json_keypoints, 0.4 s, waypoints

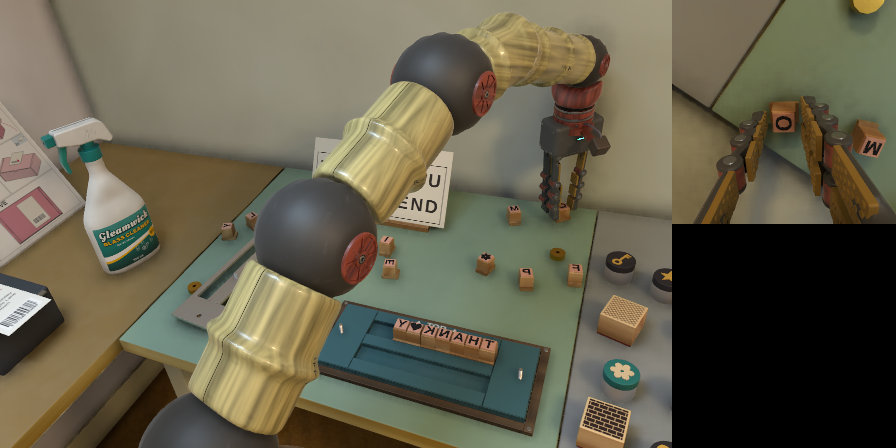R 691 -463 38, 4 -2 -100, -36 93 -3, 32. Base. Camera -248 -199 675, 81 14 -57, 10 -99 -11
{"arm": {"points": [685.8, -461.5, 157.8, 700.4, -487.9, 38.7, 681.6, -439.1, 37.1]}, "base": [0.0, 0.0, 0.000]}

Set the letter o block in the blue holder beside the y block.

{"arm": {"points": [686.2, -461.0, 157.7, 698.2, -480.8, 38.3, 684.3, -444.7, 37.2]}, "base": [0.2, 0.1, 0.000]}
